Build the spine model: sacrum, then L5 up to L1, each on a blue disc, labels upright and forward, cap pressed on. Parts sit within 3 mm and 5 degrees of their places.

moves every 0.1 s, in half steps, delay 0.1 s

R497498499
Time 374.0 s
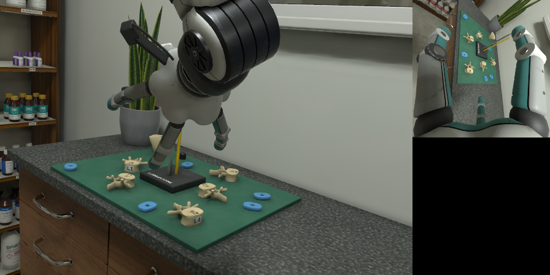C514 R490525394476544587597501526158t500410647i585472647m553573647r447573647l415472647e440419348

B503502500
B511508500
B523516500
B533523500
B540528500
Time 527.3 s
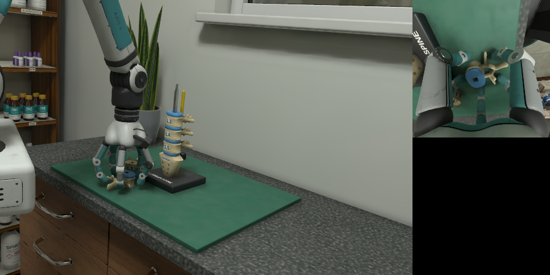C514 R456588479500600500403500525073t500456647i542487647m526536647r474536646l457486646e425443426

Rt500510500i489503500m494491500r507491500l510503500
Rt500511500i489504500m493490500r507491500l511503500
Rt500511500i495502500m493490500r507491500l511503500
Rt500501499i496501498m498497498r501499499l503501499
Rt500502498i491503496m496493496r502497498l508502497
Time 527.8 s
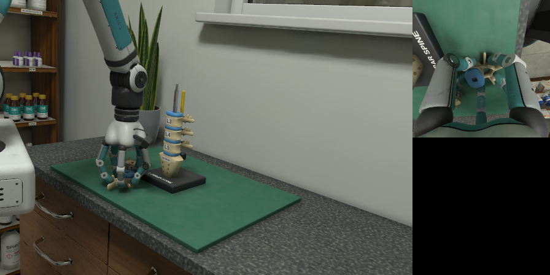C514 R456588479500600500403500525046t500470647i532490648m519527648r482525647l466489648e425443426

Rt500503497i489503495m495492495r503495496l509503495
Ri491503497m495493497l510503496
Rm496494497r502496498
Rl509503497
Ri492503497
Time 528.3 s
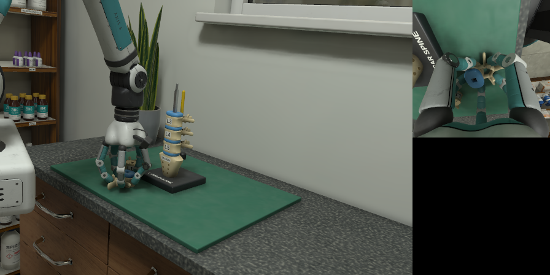C514 R456588479500600500403500525045t500470646i530490647m519526647r483524645l466489647e425443426

hold
hold
R501494497
R501488497
R499474498
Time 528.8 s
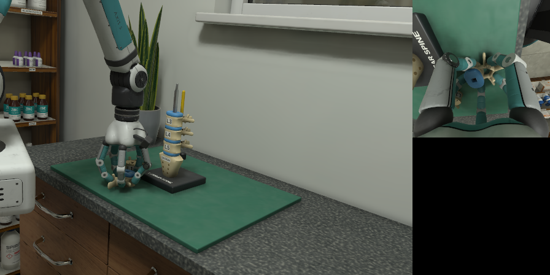C514 R457587479500600500403500525045t500470646i530490647m519526646r483524645l466489647e425443426

R496458497500504500500
R495438496500514500500
R495426494500526500500m496495498r501496499l510502496
R495420496500538500500
R498418496500550500500
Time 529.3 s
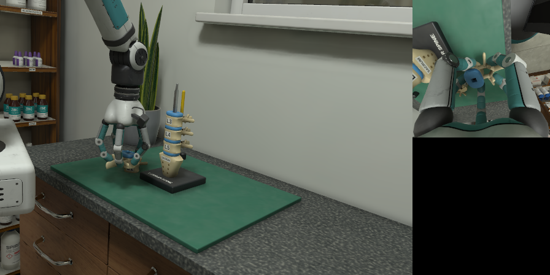C514 R456573478500600500408500538045t500470646i530490647m518526646r482524646l466489647e419439417

R502420499499558503500
R505424502499562503500
R509426504498564501500
R513428504500564500500
R516432505500564500500
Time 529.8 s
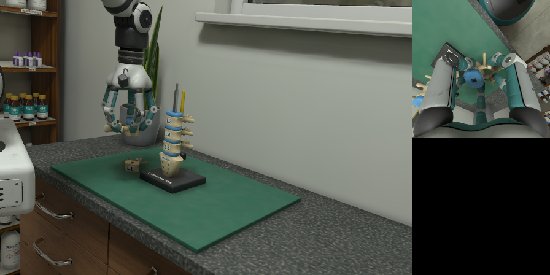C514 R457550479500600500448500585045t500470646i530490647m518526646r482524646l466488647e412436404

R517434507498564501500
R520436508499564503500i492501498l510504497
R523440509501564502500
R523442510500564500500
R524446512500564500500
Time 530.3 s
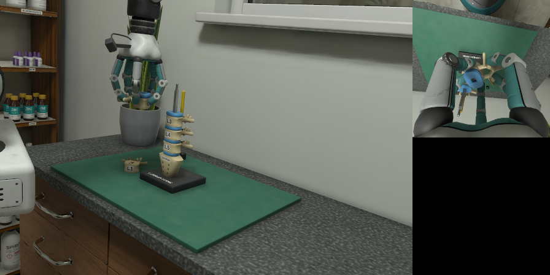C514 R462535482499600500500500600045t500470646i530490647m518526646r482524646l465489647e411435402

R527450513500564500500
R529452512500564500500
R529456512501562502500
R527460513501562502500
R527464513500564500500i493502497m498495498l511503496
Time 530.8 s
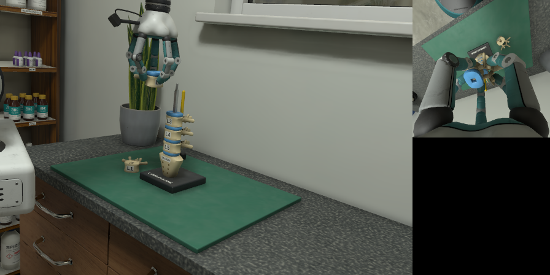C514 R470522486498600501556500583045t500470646i530489647m518526646r482524646l465489647e413436404

R527466513500564500500
R529470512502564499500
R529476512502564499500
R526480511500564500500
R523484510500564500500
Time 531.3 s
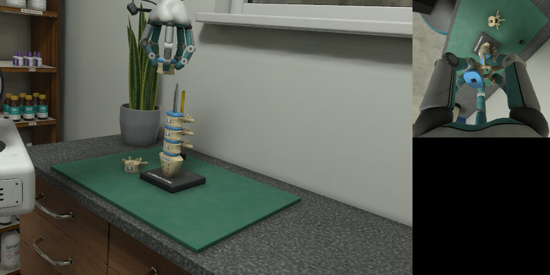C514 R478514490499600502594500535045t500470646i530489647m519526646r482524646l466489647e417437408

R523488510502564499500
R523492509502562499500
R520502508502560499500
R517510507502554499500
R514514506502542499500
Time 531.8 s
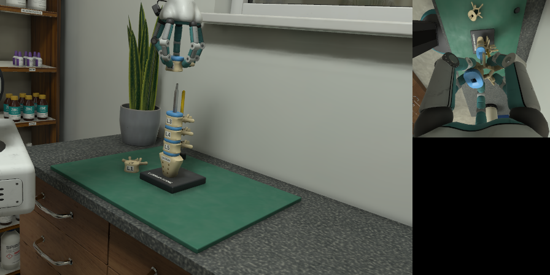C514 R484514494501600503596500473045t500470646i530489647m519526646r482524646l466489647e421438413

R511516503500530500500
R506516499500516500500
R502512499502506499500
R499506498502502499500
hold
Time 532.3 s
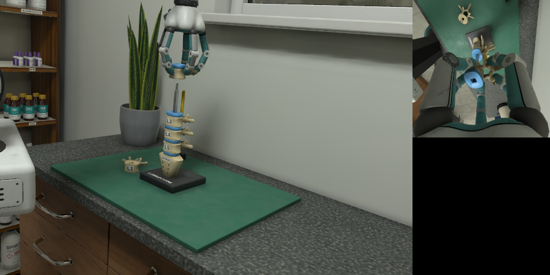C514 R486518495502600503591500459045t500470646i530489647m519526646r482524646l466489647e422439415

hold
R500500496498500501500
R501502497496500502500
R504506498496500505500
R504508500496500505500
R502506499i494502498m497496499r502496498
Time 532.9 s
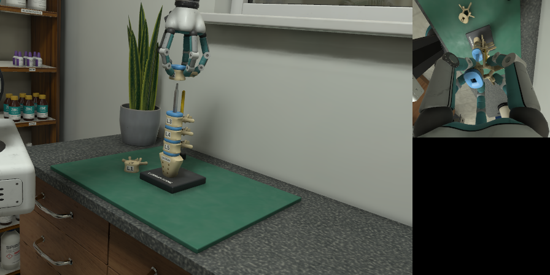C514 R486519495500600501591500459045t500470646i530489647m519526646r482524646l466489647e424440416

R501504497496500502500
hold
hold
hold
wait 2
R499500498502500499500
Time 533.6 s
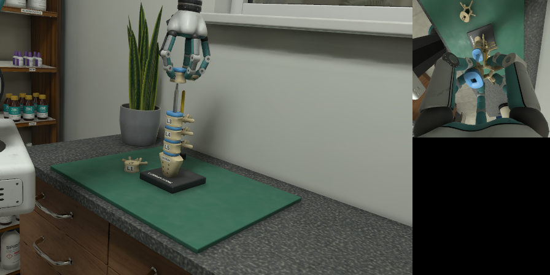C514 R487520496498600498591501459045t500470646i530490647m519526647r482524645l466489646e425441418

R499504498
R498506496
R498510496502500499500
R498514496
R498518496
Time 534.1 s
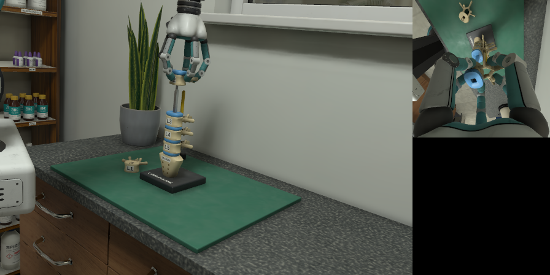C514 R487522496499600499591501459045t500470646i530490647m519526647r482524645l466489646e425441418

R498524496
R499528498
R499530498
R498534496
R501540497
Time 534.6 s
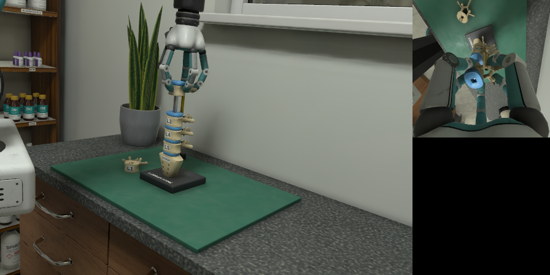C514 R487529496499600499591501459045t500470646i530490647m519526647r482524645l466489646e426441419

R501540497
R499532498
R498522496
R498514496
R501506497t500504499
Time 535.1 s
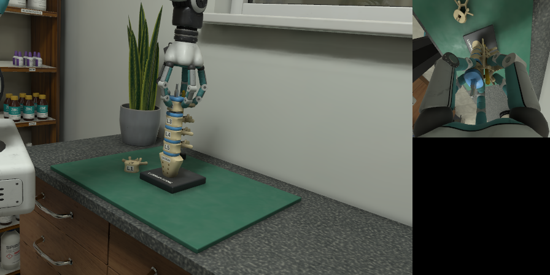C514 R487539496499600499591501459045t500470646i530490647m519526647r482524645l466489646e427442421

R501500497r501495499
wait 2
Rt500502499i497501499m498498499r501498499l505501498
Rt500500499i499500500m500499500r500500499l501500500
Rt500499500i501500500m501500500r500501500l499500500
R498500496m501501500r499501500
Rt500499500i501500500
